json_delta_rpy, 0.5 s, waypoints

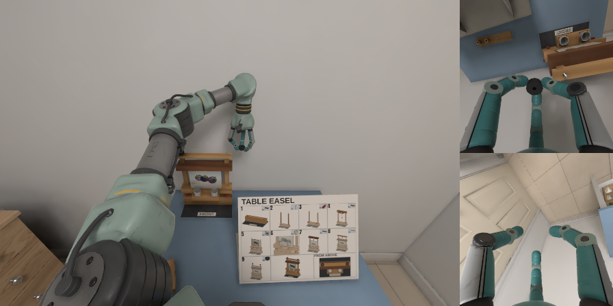R 475 -409 397, 43 -23 -87, 31 95 -10, 51, tips 0 -33 146, 29 16 147, -29 17 146. L 543 503 349, -1 1 -100, -91 42 2, 23, tips 0 18 146, 20 -12 146, -15 -8 146. Base. Head 48 31. Camera 86 67 694, 57 64 -51, 74 -67 0

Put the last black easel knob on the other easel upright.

{"right": {"position": {"x": -0.3, "y": 0.9, "z": 0.4}, "grip": 0.35, "thumb": {"thumb_x": 0.0, "thumb_y": -0.1, "thumb_z": 0.0}, "index": {"index_x": 0.0, "index_y": 0.0, "index_z": -0.6}, "middle": {"middle_x": -0.1, "middle_y": 0.6, "middle_z": 0.3}}, "left": {"position": {"x": -41.2, "y": 53.4, "z": -7.5}, "rotation": {"roll": 0.4, "pitch": -2.3, "yaw": 10.5}, "grip": 0.05, "thumb": {"thumb_x": 0.0, "thumb_y": -6.1, "thumb_z": -1.9}, "index": {"index_x": -5.5, "index_y": 3.9, "index_z": -2.3}, "middle": {"middle_x": 5.9, "middle_y": 4.2, "middle_z": -3.0}}, "head": {"pan": -0.2, "tilt": 0.0}}
